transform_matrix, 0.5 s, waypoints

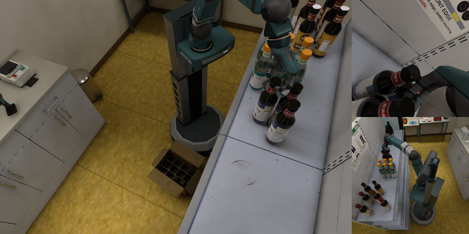R 627 -98 1492, -8 -25 -97, 98 18 -12, 29, tips 14 24 124, 24 73 126, 5 64 123. Base. Camera 901 -599 2104, -49 21 -85, 53 84 -10
matrix: -0.201 0.977 -0.077 0.627 0.953 0.177 -0.246 -0.098 -0.227 -0.122 -0.966 1.492; gripper: 0.029; thumb: 0.014 0.024 0.124; index: 0.024 0.073 0.126; middle: 0.005 0.064 0.123
base: 0.000 0.000 0.000

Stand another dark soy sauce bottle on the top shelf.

matrix: -0.103 0.987 -0.127 0.627 0.982 0.080 -0.172 -0.097 -0.159 -0.143 -0.977 1.524; gripper: 0.055; thumb: 0.015 0.011 0.124; index: 0.022 0.082 0.126; middle: 0.005 0.081 0.125
